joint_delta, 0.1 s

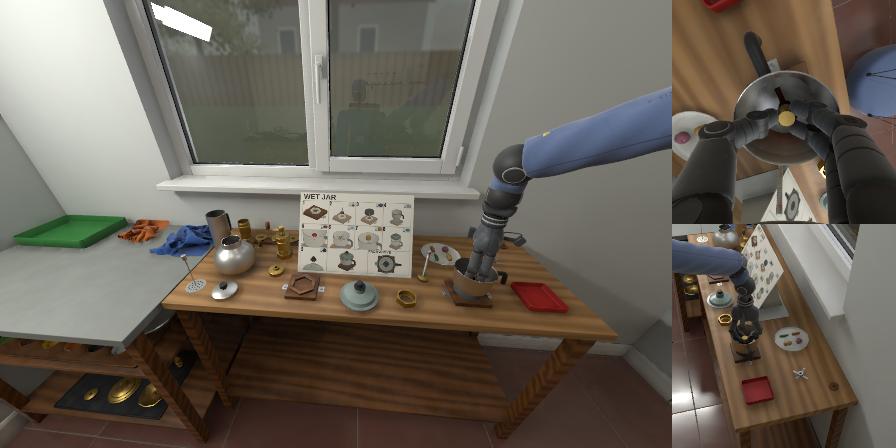R joints -22 132 4 118 -52 23 -4, 602 -546 91, -1 0 -100, -76 64 1, 12, tips 0 -18 175, 15 16 177, -15 18 177. Torso joints 524. Base. Camera 143 -23 576, 86 -15 -49, -17 -98 0

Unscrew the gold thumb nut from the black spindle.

R500526478503536506262488t500536479i500472487m500470485 T501 B500500500
